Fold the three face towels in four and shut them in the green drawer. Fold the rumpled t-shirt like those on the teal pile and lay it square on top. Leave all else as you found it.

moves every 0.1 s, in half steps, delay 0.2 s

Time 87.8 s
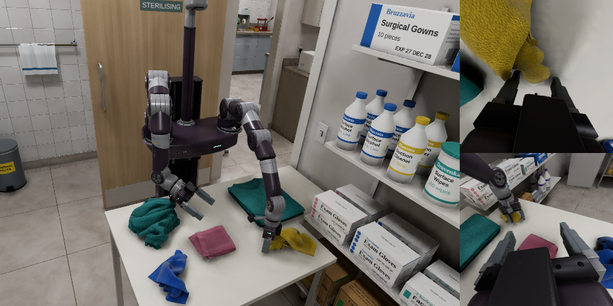C528 R505699496586541468465500406094e450609532 L571749505500600500477500403066e551644552

L500508502
L500498502
hold
hold
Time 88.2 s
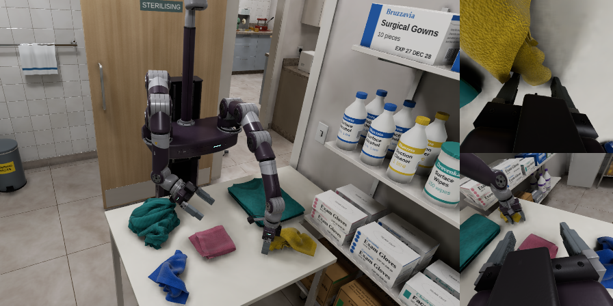C528 R504699496586541468465500406094e450609532 L571751505500600500477500403066e551645552

hold
hold
hold
L500498502500498500460
L500498502500498498460
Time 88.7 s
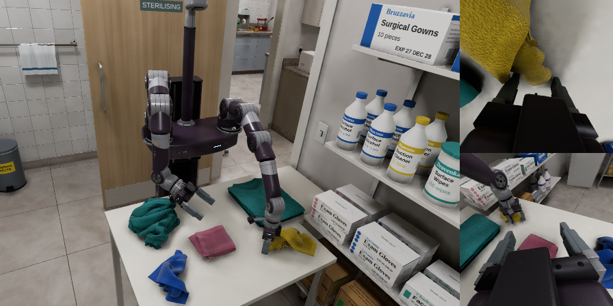C528 R505699496586541468465500406094e450609532 L571751505500600500477500403066e551645552

L500498502500500498490
L499500504500500500490
L500500502500500500490
L499502504500500500490
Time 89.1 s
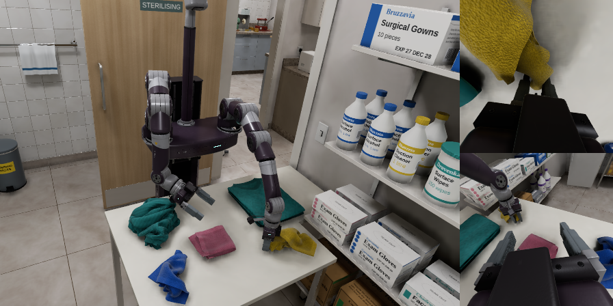C528 R505699496586541468465500406094e450609532 L571751505501600500477500403038e550645551

L500504502500500500490
L500502502500500500490
L500502502500500500491
L500502502500500500494
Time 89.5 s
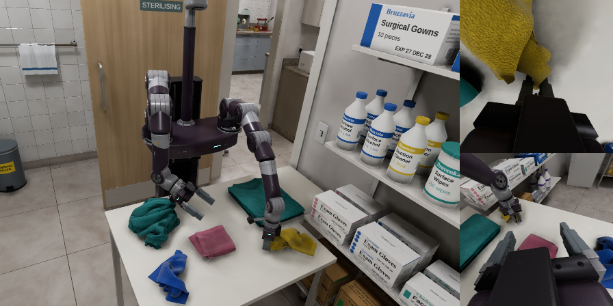C528 R505699496586541468465500406094e450609532 L571751505500600500478500403012e550645551

hold
hold
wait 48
L501482504500502500500
L503458505500504500500
